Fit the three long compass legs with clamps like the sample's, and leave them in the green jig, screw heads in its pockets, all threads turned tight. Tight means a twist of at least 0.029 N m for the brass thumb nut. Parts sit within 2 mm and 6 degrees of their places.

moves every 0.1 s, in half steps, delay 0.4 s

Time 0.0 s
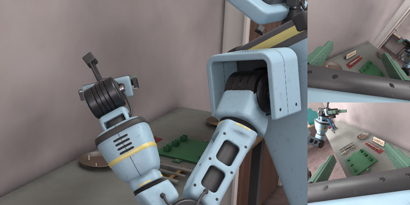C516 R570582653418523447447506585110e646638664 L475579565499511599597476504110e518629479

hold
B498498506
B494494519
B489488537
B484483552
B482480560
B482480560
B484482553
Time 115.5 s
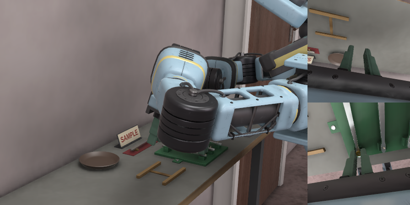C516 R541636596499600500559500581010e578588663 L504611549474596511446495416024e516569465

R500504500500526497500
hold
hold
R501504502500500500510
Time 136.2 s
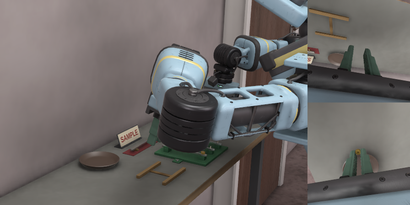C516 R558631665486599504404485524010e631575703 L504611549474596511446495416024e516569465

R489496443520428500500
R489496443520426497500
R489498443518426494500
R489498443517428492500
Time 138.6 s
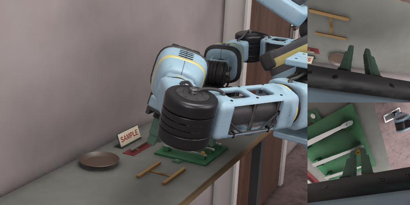C516 R547634607500600500576500435010e584569674 L504611549474596511446495416024e516568465

hold
hold
hold
R500504500
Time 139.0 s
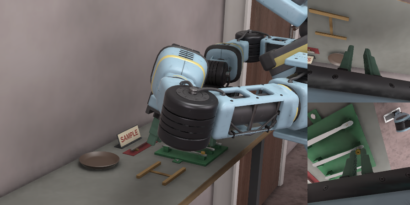C516 R547634607500600500576500435010e584569674 L504611549474596511446495416024e516568465

R503506500
R503506500
R500506500
R500508500
R500510500
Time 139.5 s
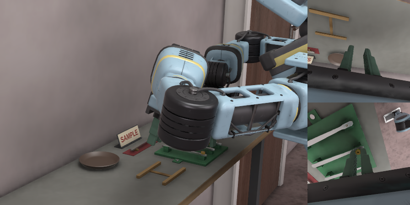C516 R547635607500600500576500435010e584570674 L504611549474596511446495416024e516568465

hold
hold
R498506501500548500500
R498508504500594500500
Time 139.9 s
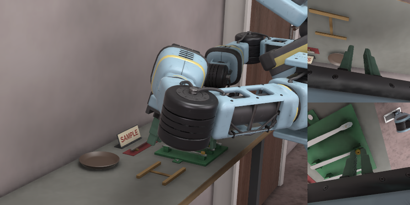C516 R548636607500600500576500435010e584571675 L504611549474596511446495416024e516568465

R498508504500614500500
R499508506499616498500
R501508504499616498500
R502508506500616500500
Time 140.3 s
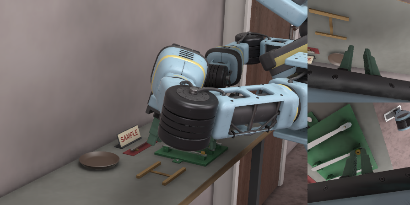C516 R547637607500600500566500425010e584571674 L504611549474596511446495416024e516568465

R504508505500616500500
R504508505500616500500e502506503
R505508504500614500500e501506502
R504508502500616500500e502508503
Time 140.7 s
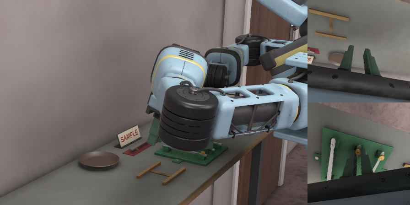C516 R547637608500600500488500401010e585573675 L504611549474596511446495416024e516568465

R506508501500616500500e502508503
R506508501500616500500e502510503
R506508498500616500500e502510503
R506508498500618500500e502510503
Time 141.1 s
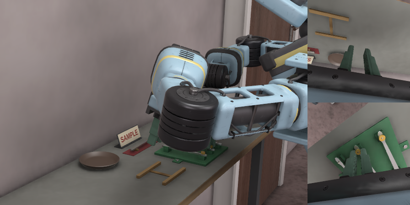C516 R548637609500600500417500444010e585574676 L504611549474596511446495416024e516568465

R505510496500616500500
R505510496500616500500
R502510496500616500500
R502510496499616498500
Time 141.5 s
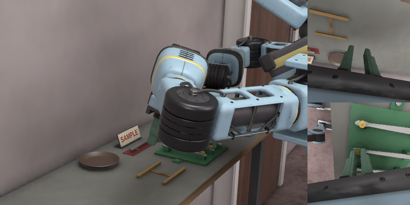C516 R549637609500600500404500527010e586575677 L504611549474596511446495416024e516568465

R501510494499618498500
R499510496500616500500e499508498
R499510496500616500500
R498510497500618500500
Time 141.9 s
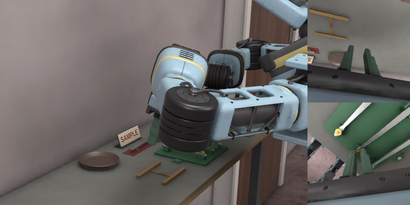C516 R550637609499600500457499590010e586577677 L504611549474596511446495416024e516568465

R498510497499616498500
R496510498499616498500
R497508500500616497500
R497506500502610499500
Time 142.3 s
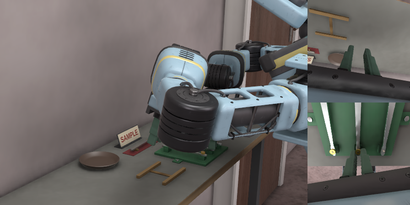C516 R550637607499600500540500591010e586579676 L504611549474596511446495416024e516569465

R498506501502568499500e500502500
R500506500500526500500
hold
hold
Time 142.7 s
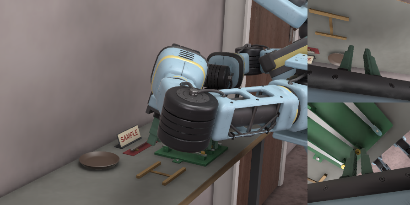C516 R549636607500600500596500529010e585582675 L504611549474596511446495416024e516569465

R501506502499500498510
R501506502499500498506
hold
hold
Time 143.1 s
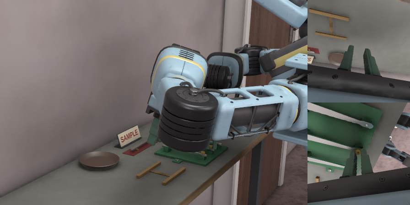C516 R548636607499600500600501499010e585582675 L504611549474596511446495416024e516568465

R502502499500492500500
R503498500500452500500
R504494502500408500500
R502494503500388500500
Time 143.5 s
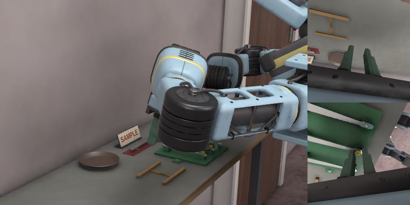C516 R548637607500600500600500499016e585582675 L504611549474596511446495416024e516568465

R501498504500386500500
R500500503500384500500e501484504
R500500503500384500500
R500498503500386500500
